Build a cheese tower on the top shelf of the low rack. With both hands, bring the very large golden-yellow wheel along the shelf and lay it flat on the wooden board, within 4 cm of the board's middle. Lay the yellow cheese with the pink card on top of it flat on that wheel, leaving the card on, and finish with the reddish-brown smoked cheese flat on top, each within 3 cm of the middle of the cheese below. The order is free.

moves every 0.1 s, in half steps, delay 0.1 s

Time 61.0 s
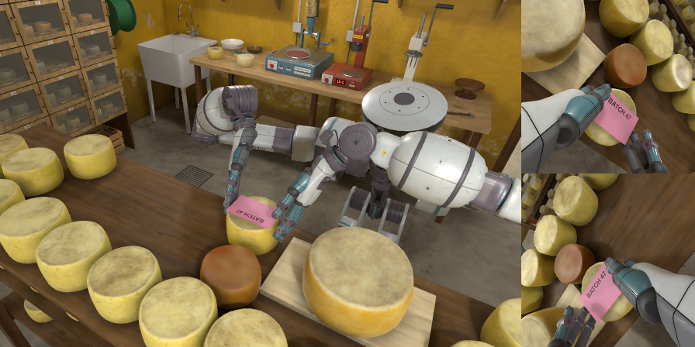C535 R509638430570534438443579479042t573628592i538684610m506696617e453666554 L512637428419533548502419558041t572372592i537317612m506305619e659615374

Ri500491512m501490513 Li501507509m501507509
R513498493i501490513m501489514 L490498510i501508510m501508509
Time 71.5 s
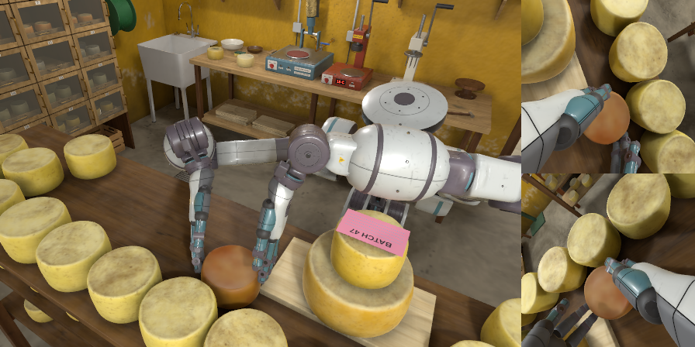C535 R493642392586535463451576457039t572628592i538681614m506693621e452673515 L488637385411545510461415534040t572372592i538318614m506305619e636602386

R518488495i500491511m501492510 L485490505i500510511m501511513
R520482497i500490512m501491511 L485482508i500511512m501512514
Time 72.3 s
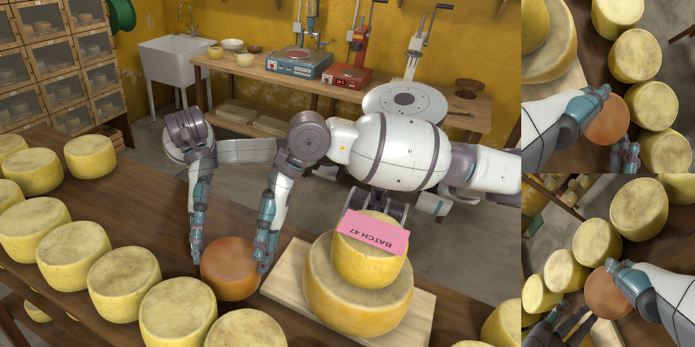C535 R493635392586536463450576459039t572628592i536681614m505693622e453669512 L488630385412546509459415533038t572372592i538320616m506307621e635599389

Ri503485516m504485515 Lm502515516
Ri503485516m504485515 Li500513514m502515516
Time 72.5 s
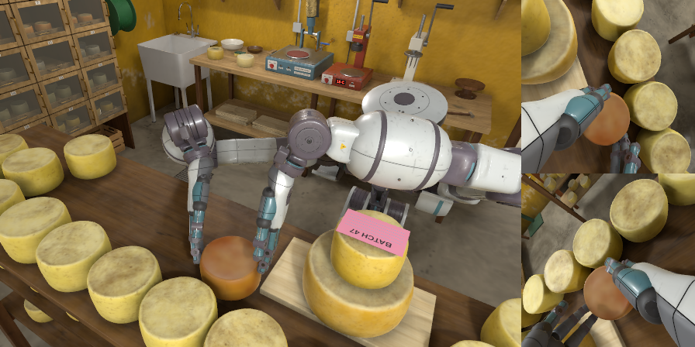C535 R492634392585536462450576459038t572628592i537680615m506692623e453669512 L488629384412546509459415533038t572372592i538320616m506307622e635599389

Ri503485516m504485515 Lm502516517
Ri503484516m504485514 L487496507i499514514m502517517
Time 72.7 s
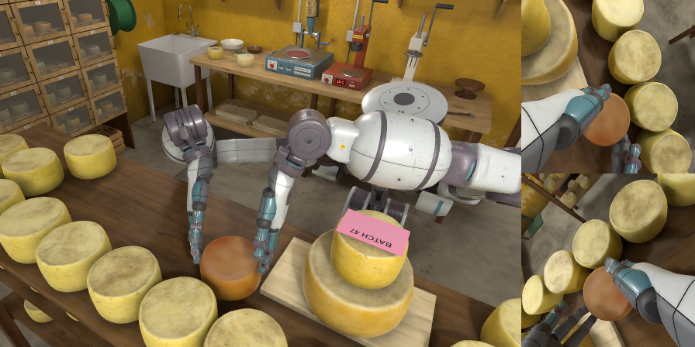C535 R492635392585536462450576459036t572628592i538679617m506690624e453669512 L488629384412547509459415533037t572372592i538321617m506308622e635598389

Rm504485514 Li499514514m502517517
Ri502484516 Li499514514
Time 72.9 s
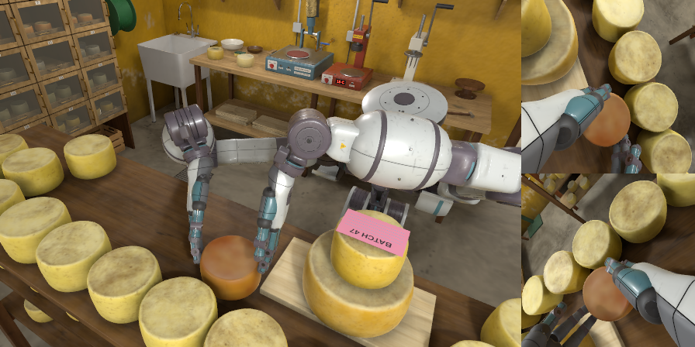C535 R492634392585536462449576460036t572628592i538678618m506690625e453669512 L488629384412547509458415533036t572372592i538322618m506309624e635598389

Rm503485515 Lm502516516
R523492497m503486514 L483494509m503517516
R525480496i501485515 L483484509i499513514
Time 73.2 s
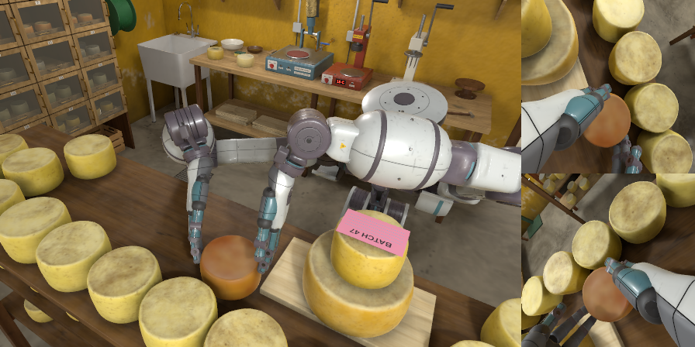C535 R492635392585537462449576460035t572628592i538678619m507689626e453669512 L488629384412547509458416533036t572372592i538322619m506309624e635598389

R525466496 L485470510m503517517
R527452498 L485454510
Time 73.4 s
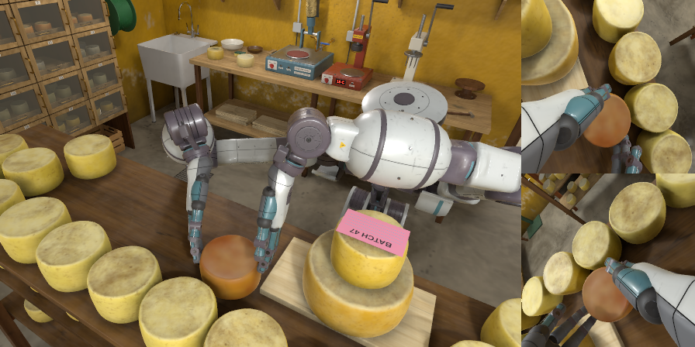C535 R492634392585537462449576460035t572628592i538678619m507689626e453668511 L488628384412547509458416533035t572372592i538323619m506310625e634598389

R528440496i501485514m503487513 L486442509
R531422496494488492500 L489426509i499514513e502490507
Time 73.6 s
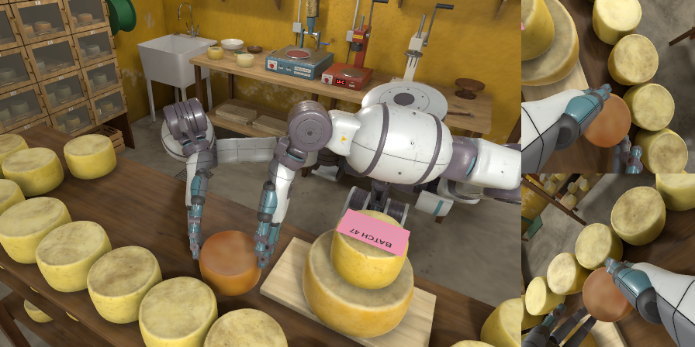C535 R492629392585537462449576460035t572628592i538678619m507689626e453666510 L488624384412548509457416533035t572372592i538323620m506310625e634597390

R534406496e513456454 L492412509m503517516e502484513
R542394496i501484515e517448450 L499400510e502494504
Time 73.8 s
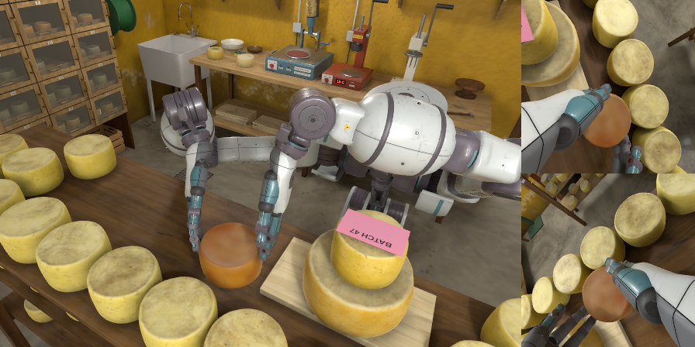C535 R492622392585537461449576460035t572628592i538678619m507689626e454662506 L489617384413548509457416533035t572372592i538323620m506310625e633595393

R552388494e521446446 L509394508i499512511e501506496
R563390491m502487513e525444444 L520396505e511500497
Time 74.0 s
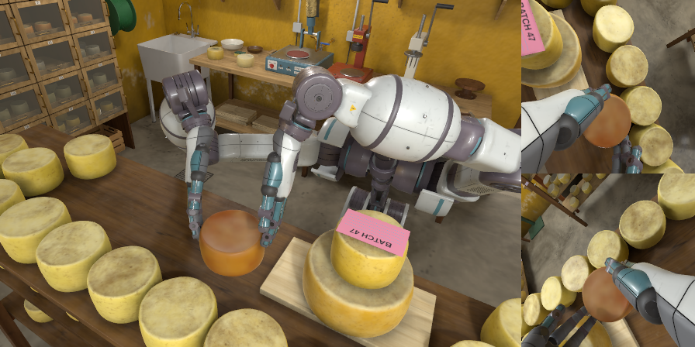C535 R494612392584537462449576461035t572628592i538678619m507689626e456655502 L490606384413548509457416533034t572372592i538324621m506311626e632592395

R576396489i500484515 L530402501i499511510e524492498
R592406490 L545410502500508517500m504516515e536504482
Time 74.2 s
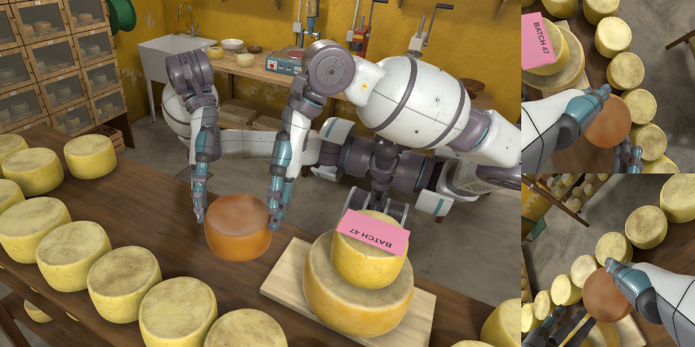C535 R497601392584537461448576461035t572628592i538678619m507689626e459647497 L494595384413548509457416533034t572372592i538324621m506311627e632591397

R606418490493490490500 L561424503i499510510m504516515e550514470
R620436487 L574444498503508517500m504516515e562528457
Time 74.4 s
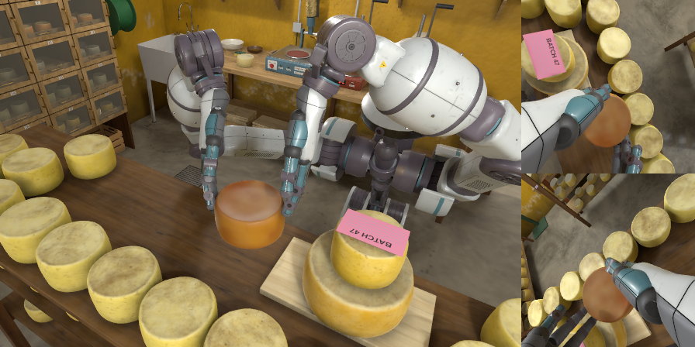C535 R504591391584537461448576461035t572628592i537678619m506689626e462640493 L500585383413548509457416533034t572372592i538324620m506311626e635589397

R628454486i501484515 L583460496e575532453
R633472485m503488512 L589480493e592532452
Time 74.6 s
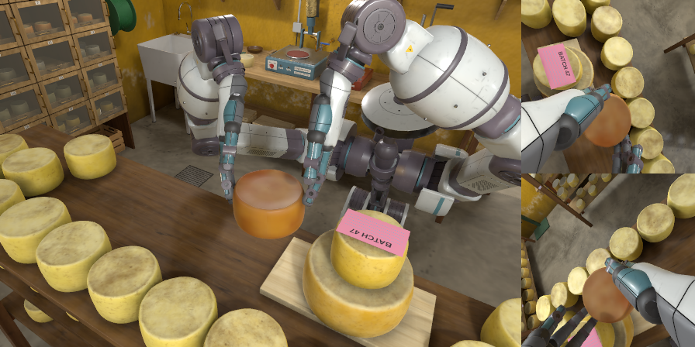C535 R514584390584537460448576461035t572628592i537678619m506689626e465635489 L510579383413548509457416533035t572372592i538323620m506310626e640590395

R634484486 L592492496502510516500e602532456
R636494490493490490500i501484516 L592500499e604536460
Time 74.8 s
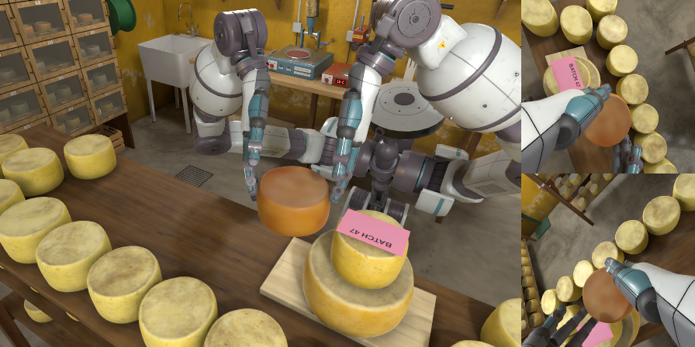C535 R525582389584537460448576461035t572628592i537677619m506689626e468632485 L522576381412547509458416533035t572372592i538323619m506310625e649591392

R636498490 L592504499e602540465
R624502491i501483516 L583506499e595542469
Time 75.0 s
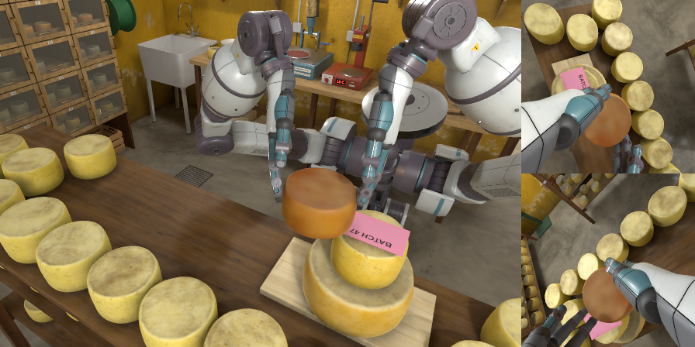C535 R540582387583537459447576461035t572628592i537678619m506690626e471629480 L536576380412547510458416534035t572372592i538323619m506310625e665594388

R613506491 L571510498503510514500e584542472
R595510493 L551516501
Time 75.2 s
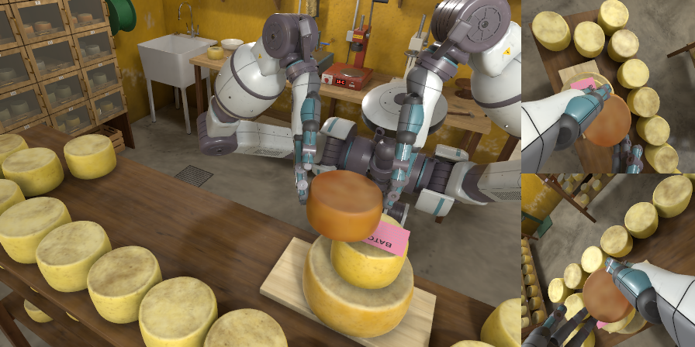C535 R548582387583537459447575461035t572628592i537678619m506689626e472629478 L545577379412547510458416534035t572372592i538323619m506310625e669596387

R578510494 L534518502i499511511
R559514495495488490500m504488511 L517518505
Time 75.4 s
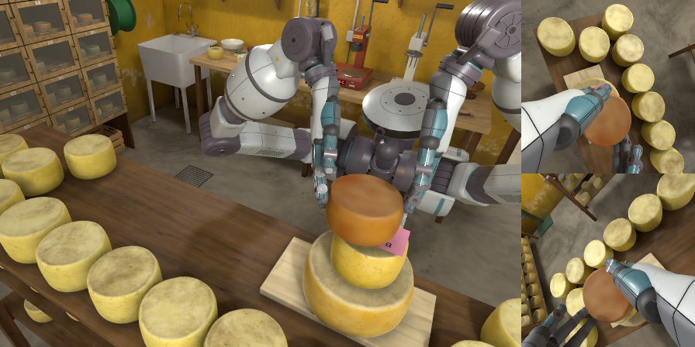C535 R557584386583537459447575461035t572628592i537678619m506689626e474628476 L553578378412547511459415534035t572372592i538323619m506310625e677598386

R548514499 L506518508
R540514499494488489500 L497518509
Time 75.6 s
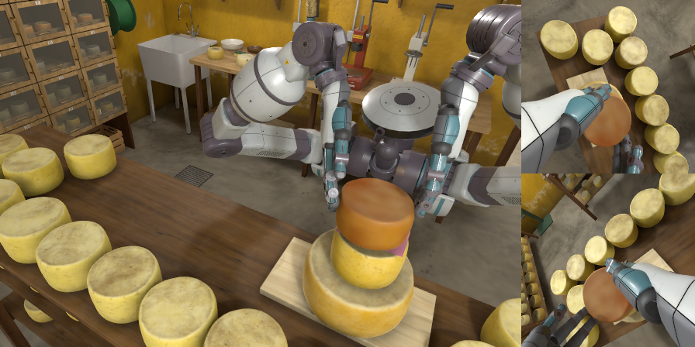C535 R561586385583538459447576462035t572628592i537677619m506689626e475628474 L557580378413547511459416534035t572372592i538323619m506310625e681600385

R533512500i502483515 L490516507m504518517
R527506501 L486510509
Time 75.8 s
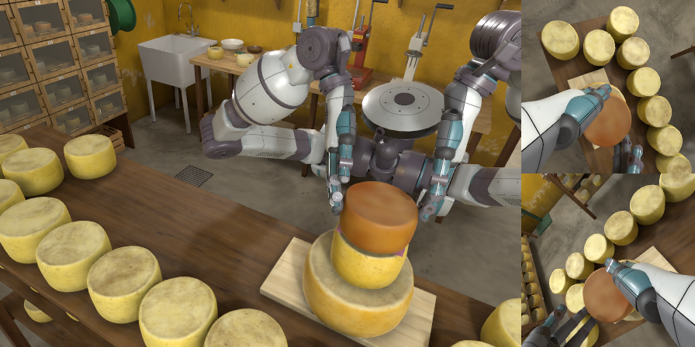C535 R563588385583537459447576462035t572628592i537677619m506689626e475629473 L559582378413547511458416534035t572372592i538323619m506310625e683602384

Rm503488512 Li499511512
Ri499484515
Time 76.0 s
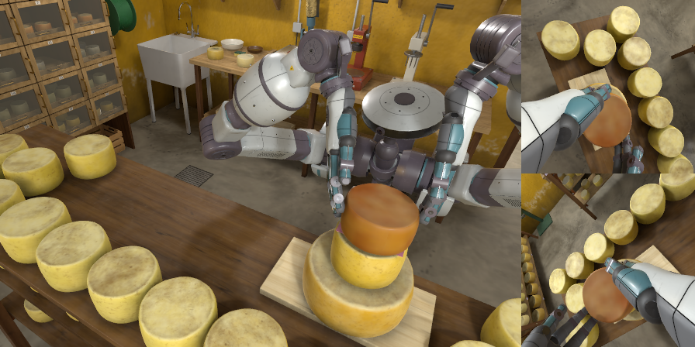C535 R563589385583537459447575461034t572628592i539676620m508688627e475629474 L560583378413548511458416534035t572372592i538323619m506310625e684602384

Rm501488512
R523498497i498484515m501489511 L483502506
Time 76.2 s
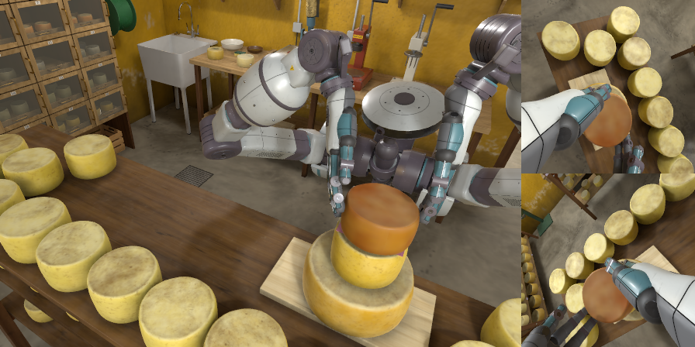C535 R563589386583537459447575461034t572628592i540676620m508688627e475629474 L560583378413548511458416534035t572372592i538322619m506310625e684602384

R506498500i498485514m500490511 L499502501i498511511
R486498506 L518500495i498512512
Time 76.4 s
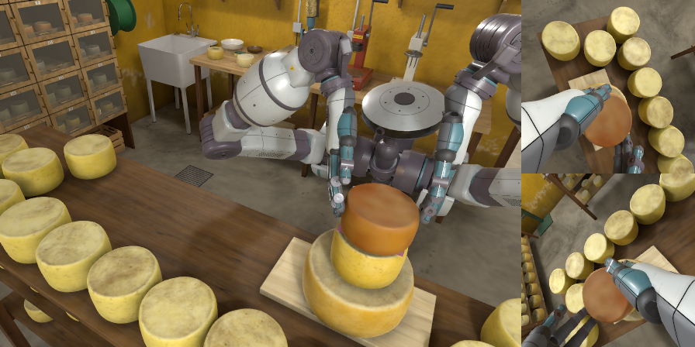C535 R563589385583538459447575461034t572628592i539676620m508688627e475629474 L560583378413548511458416535035t572372592i538322619m507310626e684602384

R473496511i498487512m501492508 L531498491e546530492
R466492512i499489510m501492507 L538492492i498508507e547524497
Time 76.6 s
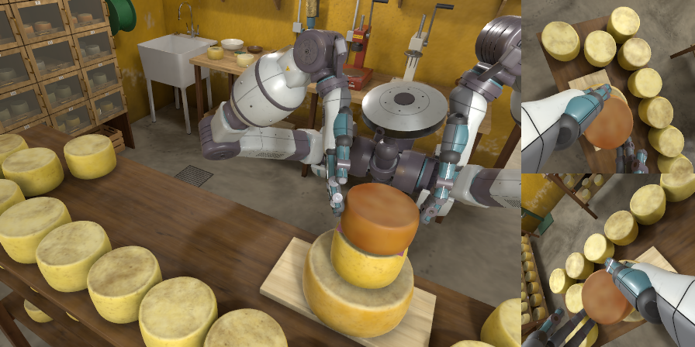C535 R561589386584536460448576460030t572628592i538672625m507684632e474631475 L562584377412546512460415535030t572372592i538328625m506316631e686604383

R469470512i499492507m501496504 L532472495i499500499m503508506e528508502
R476448511i499496503m499507493 L525448496i501493493m501503502
